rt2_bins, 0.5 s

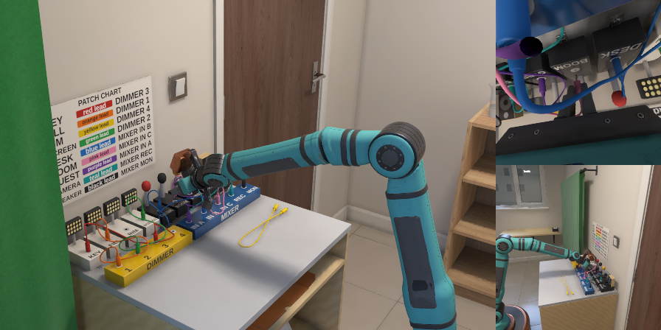R 844 388 79, 78 25 -58, -30 95 0, 12. Camera -710 1126 949, 76 -50 -41, -54 -84 2

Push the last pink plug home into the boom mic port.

0 127 129 120 128 126 128 255
